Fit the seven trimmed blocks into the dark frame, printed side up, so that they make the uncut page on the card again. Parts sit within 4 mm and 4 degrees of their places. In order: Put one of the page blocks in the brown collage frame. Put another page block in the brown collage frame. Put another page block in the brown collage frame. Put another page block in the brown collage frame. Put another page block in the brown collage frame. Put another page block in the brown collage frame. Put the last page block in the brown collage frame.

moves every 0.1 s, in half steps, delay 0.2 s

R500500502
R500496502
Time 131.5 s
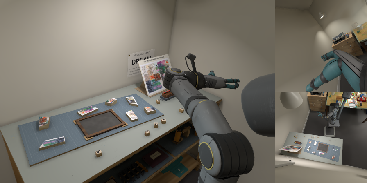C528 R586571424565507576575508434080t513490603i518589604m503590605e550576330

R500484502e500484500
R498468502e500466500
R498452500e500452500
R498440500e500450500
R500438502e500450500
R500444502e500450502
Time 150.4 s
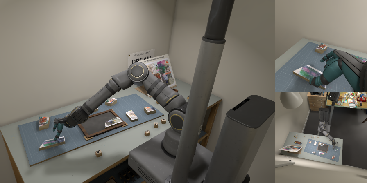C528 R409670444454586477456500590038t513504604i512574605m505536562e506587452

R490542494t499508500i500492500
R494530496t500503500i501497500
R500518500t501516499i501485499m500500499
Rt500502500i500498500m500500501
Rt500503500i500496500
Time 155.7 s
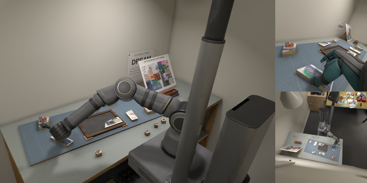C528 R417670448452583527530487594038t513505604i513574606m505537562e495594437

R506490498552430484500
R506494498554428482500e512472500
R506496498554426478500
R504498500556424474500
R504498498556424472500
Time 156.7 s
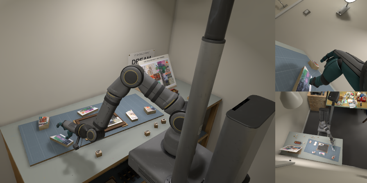C528 R418667447443576532426436522039t513504604i513574606m505537562e503579437

R502498500550420462500
R502496498544422462500
R502496500540424462500
R502496502536428464500
R500496506534434466500e502502506
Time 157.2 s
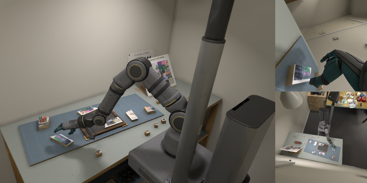C528 R419667447448580529420465451039t513504604i513574606m505537562e508573441

R500496506528444470500
R500498500520454474500
R502500500512468482500
R504502502506482490500
R502500502
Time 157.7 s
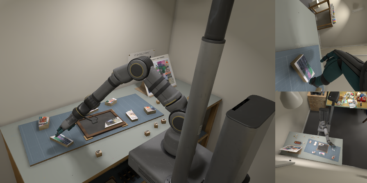C528 R419667447454585526445495417039t513504604i513574606m505537562e508574440

hold
hold
hold
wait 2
R498518504
R494536506
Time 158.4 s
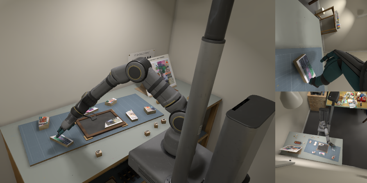C528 R419667447456586525451500413039t513504604i513574606m505537562e506575439

R488550510
R488548510t500503500i500498500
R490540508t500509500i500493500
R494530504t500502500i500499500
R498516502t501511500i501490500m500500499
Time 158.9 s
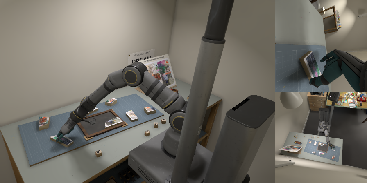C528 R417676448456587524451500413037t513505604i513574606m505537562e503581441

Rt500501500i500498500m500500501
R502500502t500503500i500496500
Rt500502500i500495500m500500501
Rt501518497i502480496m500500498
Rt503531491i504469490
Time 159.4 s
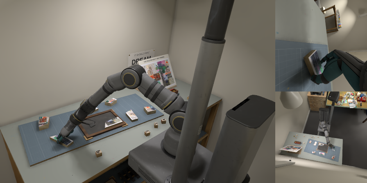C528 R417679449456586525451500413027t513512604i513567606m505537563e502584442

Rt503532490i504470489m500500497
Rt502527493i502474492m500500497
Rt502522495i499478494
Rt502518496i497482495m500500497
Rt502514498i499487498
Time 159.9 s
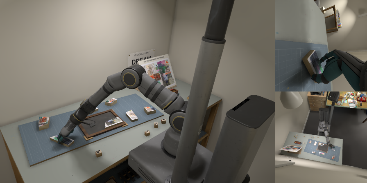C528 R417679449456586524451500413024t512514605i515563605m505537559e502584442

R502496500t502509499i500492499m500500497
R502478502t502507499i501494499
R508456506500502500500t501505499i501495499m500500498
R526440518500506500500t500504500i501496500m501500500
R548440532500516500500t499507499i500494499m500500501
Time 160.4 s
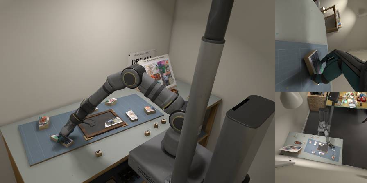C528 R417676449456586525451500413025t514513604i513565605m505537555e503581441

R570454548500540500500t500511499i501490499m500500501
R580472556500562502500t500515498i501486498m500500499
R578490550498576500500e546446484
R568500542498580498500t500512498i501488498m500500498e518458448
R556504536500586496500t500510498i501489498m500501498e490472410
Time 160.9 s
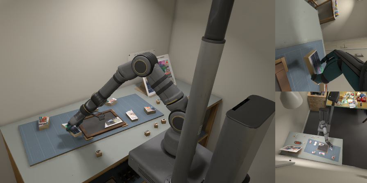C528 R430667458464586536429499430024t513514605i513564605m506537555e512570441

R550502534502590498500t500508499i501491499e477486386
R544500532502592498500t500507499i501493499e469502370
R538496532502592500500e463522358
R532496530502588500500m500500501e461546350
R526496528504584500500t500509499i501492499
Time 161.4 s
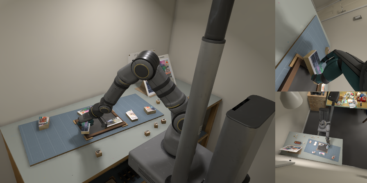C528 R445668467500587549400501498026t513513604i513565605m506538553e510565417

R520496524504580502500t500510499i501490499
R516498522504576502500
R514500520504570502500m500500499
R514504520504566502500t500509499
R512512516504554500500t500508499i501492499
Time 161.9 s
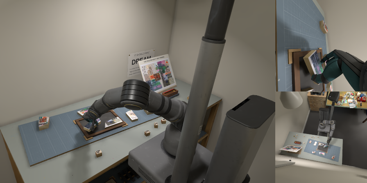C528 R452669472529587540418501557025t513513605i513564606m506538554e502584390

R510518512502542500500t500507499i501493499
R506516508502524500500t500506499i500494499m500499501
R504508506502512500500t500507499i500493499m500499502
Rt500509499i500492499
Rt500511499i501490499m500501500
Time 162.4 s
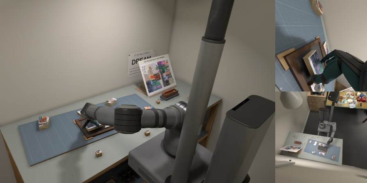C528 R454672474539587531439500579025t513513604i513565606m506537554e499598385

Rm500501499
Rt500510499
Rt500508499i501492499m500500499
Rt500506499i500494499
Rt500504499i500495499m500499501
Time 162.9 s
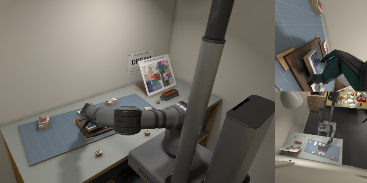C528 R454672474540586531439500579025t512513605i513565606m506538553e499598385

Rm500499503
Rt501507499i501493499
Rt501512499i501489499m500500501
R500502500500500502500t501514498i501487498m500501499
R502506500m500500498
R502510502498502502500t500511499i501489498m500500498
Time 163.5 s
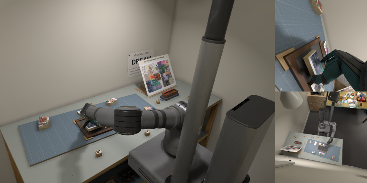C528 R454672474540586531439500579025t513513604i513565606m506537556e499598385

R502512502t500509499i501491499m500500498
R502512502t500507499i501492499
R504514502t500506499i501494499e500514494
R504514502m500500501
R502512502m500500502
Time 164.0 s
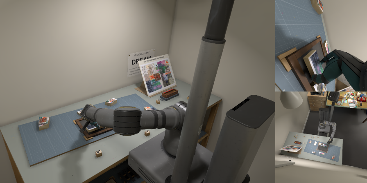C528 R454674474539587530440500580025t512513604i512564606m506537553e498599385

R500510498t501510499i501491499
R502508494t501513498i501488498
R502506490t501514498i501487498m500500499
R502502490
R502502492t501512498i502488498m500500498
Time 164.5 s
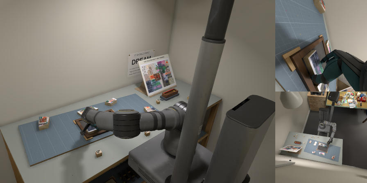C528 R455677473539587530440500580025t512513604i513564605m506537555e498602384

R500502496t501511498i502489498
R500502500t501510499
R500502500
Rt502511499i501487498
hold
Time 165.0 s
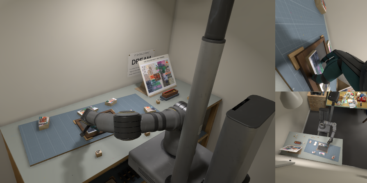C528 R455678472539587530440499580025t512514604i513565605m506537553e499602384

hold
R502500500t501507499i500492499
Rt500502500i500498500
R502498498t500499500i500501500
R504494498t500498500i501501500
R504476500500500502500t501497500i501501500
R502456506500498506500t500499500i500499500
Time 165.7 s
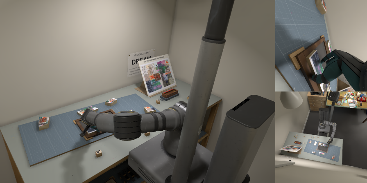C528 R455678472539587530440500580026t512513604i512568605m506537553e499602383

R494440522500494524500t500495500i500503500
R490440542496490542500t500490500i500509500m500499504
R486456560488488550500t501488500i500511500m500500505
R486474572480490548500m500501506
R480484578476490544500t501496500m500500505
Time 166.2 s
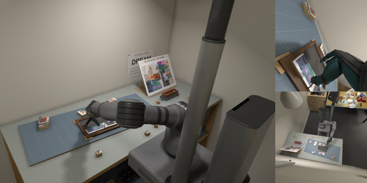C528 R453667477518594529437489577039t512504605i513575606m506537556e501585390

R472486586476490538500m500500504
R464486594478488532500m500499503
R462490596476488528500
R466494592476488530500
R472496584474490532500
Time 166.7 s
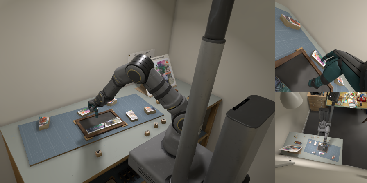C528 R445665496490599512434485574045t513500605i513579605m506537562e509569434

R474496580472490534500
R472500582458490534500
R472502588444488532500
R482508582442488526500
R492518560454490516500
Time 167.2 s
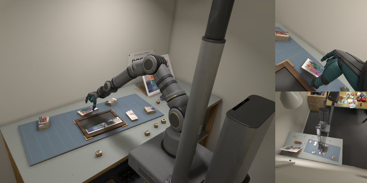C528 R437665513468593483431489572045t513500605i513579605m506536562e528584469

R498520528472494508500
R500514508
hold
hold
hold
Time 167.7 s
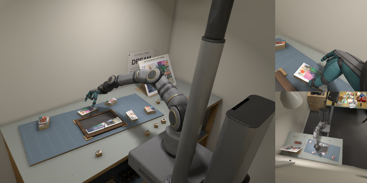C528 R436667520463585463429500570045t513500605i513579605m506536562e531600476

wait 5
R500500498
hold
hold
hold
R496516494
R492534488500498500500
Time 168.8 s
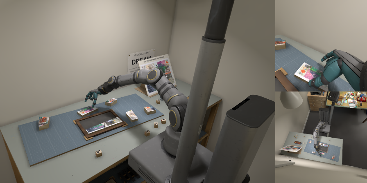C528 R436668520463585463429500570045t513500605i513579605m506536562e531600476

R488548484
R488548486t500502500i500498500
R490542490t500508500i500492500
R494532494t500505500i500496500
R498520496t500510500i500490500
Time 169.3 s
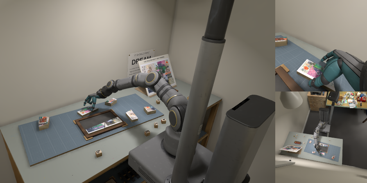C528 R434676517463585462428500569043t513501605i513578605m506536562e529606476

Rt499500500i500499500
Rt500503500i500496500
Rt500505500i500493500
Rt502522497i502477496m500500498
Rt503536491i504465490m500500497
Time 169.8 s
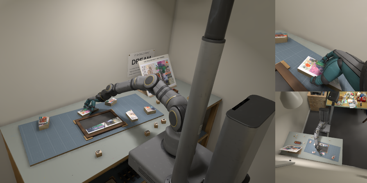C528 R433679517463585462428500569033t513508605i513571606m506536562e528608476

Rt503537490i504465489
Rt503533491i503468490m500500497
Rt502527494i500473493m500500497
Rt502521496i499479496
Rt502515498i498485498m500500497
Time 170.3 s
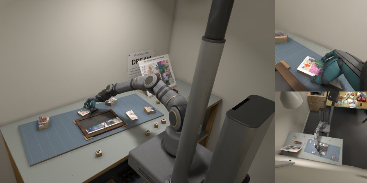C528 R433679517463585462428500569029t512510605i516568606m506537558e528608476

R500494500t502510499i499490499
R502476502t502507500i500493500m500500498
R508456502502502502500t501506500i501494500m500501499
R534440508510508508500t500505500i501495500m500501500
R562438510520518514500t500510499i501491499
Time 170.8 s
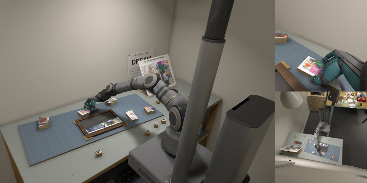C528 R433678517463585462428500569031t513509605i512569605m506537555e528607476

R594454516528540516500t500515498i501486498
R612474517528560512500t501522496i502479496
R616490517520578506500t501521497i502480497m500500499
R608498517510588502500t501517498i502483498
R596502516502594500500t500514498i501485498m500500498e460434454
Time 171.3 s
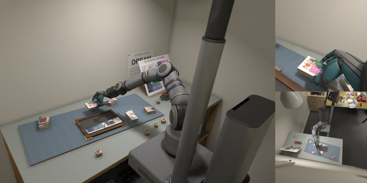C528 R450667521448585490451480585031t513509604i512568605m506538555e546585475

R584502514494594500500t500512499i501488499e454456462
R574502512490594502500t500511499i501489499e456476472
R564504510486592504500t500510499i501490499e460492482
R554508510484586506500e468508494
R546512508484580508500
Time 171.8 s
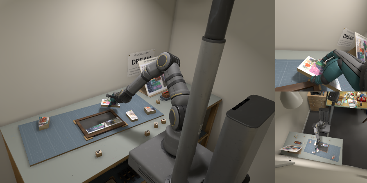C528 R469667525452584524513481597031t513509604i513569605m506538553e539576468

R538518506486574510500t500511499i501489499
R534522506488568512500t500512499
R526532506490558512500
R522538506492548510500
R514542504494532506500
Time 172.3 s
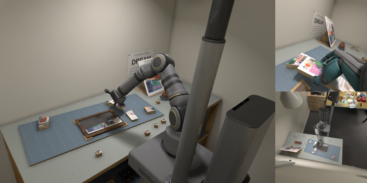C528 R482670528467585541573495569032t512509604i513569605m506538553e533581469

R508540502498518504500
R504528500
R502516500
hold
hold
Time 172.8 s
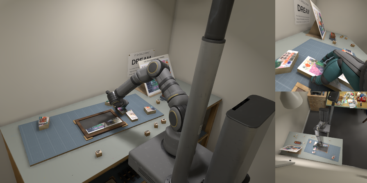C528 R485679529472585545585500553031t512509604i513569605m506538553e530587471

hold
Rt501509499i501492499
Rt500503500i500497500
Rt500499500i500501500
Rt500498500i500501500
Rt500498500i500502500
Rt500498500i500502500
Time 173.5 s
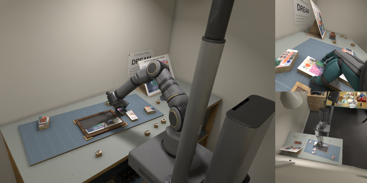C528 R484679529472585545585500553033t512508604i513570605m506538553e530587471

Rt500495500i500505500m500500501
Rt500495500i500506500m500499505
Rm500500506
Rm500500505
Rt501499500m500500505
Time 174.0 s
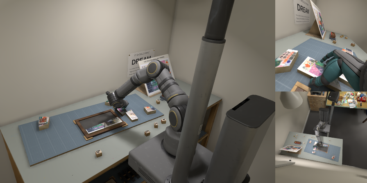C528 R484679529472585545584500553040t512503604i513575605m506537554e530587471

hold
R500494502m500500503
R500476500
R500454500506500500500t500499500i500502500
R502444494526496496500
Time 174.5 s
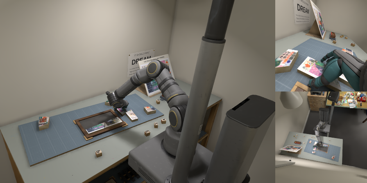C528 R484679529472585545584500554043t513501604i513577605m506537562e530586471

R504446492548488488500i500501500e480478478
R502464488558472474500e466496480
R502480490556460458500e460510484
R500492492548450446500e460516486
R500498494540444438500
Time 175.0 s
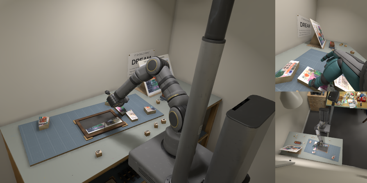C528 R485668528474572564577476559045t513500604i513579605m506537562e526582467

R502500494532438434500
R502500496526436430500
R502500496522436430500
R502498498518434432500
R504498498514432434500
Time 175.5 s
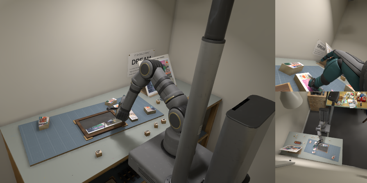C528 R485667527476566572520431570045t513500604i513579605m506537562e521583463

R504498500512430434500
R502500500510428434500
R502498500510426436500
R502498500508424440500
R502496500508424442500
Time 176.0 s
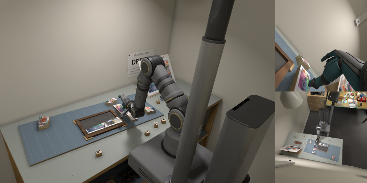C528 R486667526475571566447433552045t513500604i513579605m506537562e523576460

R502498500506424444500
R500498500506424446500
R502498502506424448500
R502498504504426452500
R502498502504428456500
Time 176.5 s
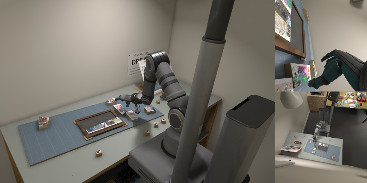C528 R486667525472579555406466502045t513500604i513579605m506537562e527572460

R502500500502434460500
R502500500502446466500
R502502500500460476500
R500500500500476486500
hold
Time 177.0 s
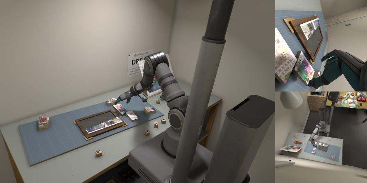C528 R486667526474586543412497453045t513500604i513579605m506537562e525575461

hold
hold
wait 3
R498518504
R496538508
R494552514500498500500
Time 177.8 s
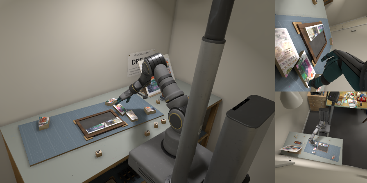C528 R486667526474587541415500447045t513500604i513579605m506537562e525576462

R494550514t500503500i500498500
R496540510t500509500i500492500
R498530506t500502500i500499500
R498516504t500511500i500490500m500500499
Rt500501500i500499500m499500500
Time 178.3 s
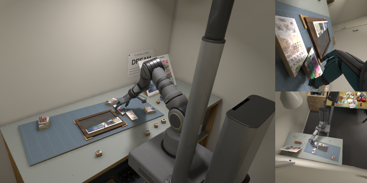C528 R485677528474587541416500446038t513505604i513574606m506537562e523585466

Rt500504500i500496500
R500500500t500504500i500495500
Rt501521497i502479497m500500498
Rt503535492i504465491
Rt503537490i504464489m501500497
Rt502533491i503467490m500500497
Rt502527494i502473494
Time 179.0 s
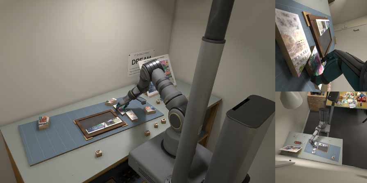C528 R485679528474587541416500446030t513510605i514568606m505537560e523585467

Rt501520497i503480497m500500497
Rt501515498i502485498
R500496500t501509499i501490499m500500498
R500480498500502502500t500507499i500492499m500500498
R496460496500508502500t500505500i500494500
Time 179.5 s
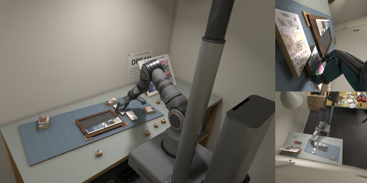C528 R485679528474587541416501446030t513510605i513569606m505537556e523585467

R484446486500526500500t500507500i501493500
R470446476500546500500t500511499i501490499
R460458466500562500500t500515498i501486498
R454472460500572500500t501521496i502479496m500501499
R452484458500580500500t501520497i502481497
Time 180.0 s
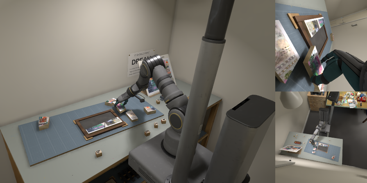C528 R481670526482587546407500463031t513509605i513569606m505537554e522574458

R450492456500586498500t501517498i502483498e460470420
R450498454498588498500t501514498i501486498m500500499e430494404
R450502454498588498500t500512499i500488499
R450504458500586498500t500511499i500489499
R450506462502582498500t500510499i500490499
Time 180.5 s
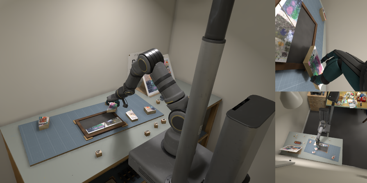C528 R471667516514588546404500527031t513509604i513569605m505538553e511569438

R450508466502574500500
R456516470504566500500
R468526478504548500500i501490499
R480532486502530500500
R490524494502514500500
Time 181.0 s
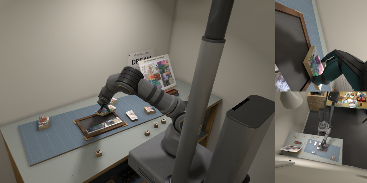C528 R462670507538588530436501577031t513509604i512569605m505538553e495585418

hold
R500502502
R502500502500500500500
hold
hold
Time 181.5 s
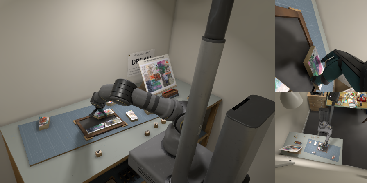C528 R460674505541587527444500583031t513509604i512569605m505538553e493590417

hold
hold
hold
R502498504
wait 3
R500502504498500502500
R500506506
R500510506
